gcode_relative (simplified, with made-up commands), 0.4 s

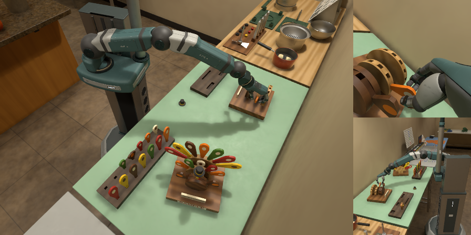R -69 803 114, -16 12 -98, 7 99 11, 23, tips 16 28 125, 21 67 126, 3 66 126. Base. Camera 761 632 920, -58 -18 -80, -31 95 1

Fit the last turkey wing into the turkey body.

G91 G1 X1.1 Y-4.4 Z20.8 A0.3 B0.6 C-0.5 S23.3
M100 (thumb) 0.0 1.2 0.1
M100 (middle) 1.0 -0.2 0.0
